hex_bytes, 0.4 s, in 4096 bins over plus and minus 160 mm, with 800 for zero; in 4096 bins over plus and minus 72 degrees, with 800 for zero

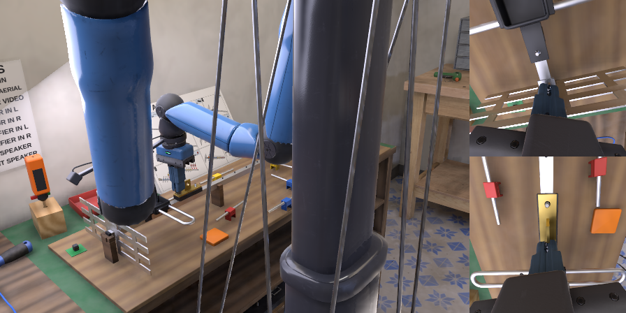R -179 536 1098, 0 100 0, 82 0 -57, 4. L -312 548 961, 0 100 0, 37 0 -93, 3. Base. Camera 666, -2 38 92, 100 4 0

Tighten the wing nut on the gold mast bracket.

7E07D18067FA802D4CEE27FB80B804803800D46EE4800800800
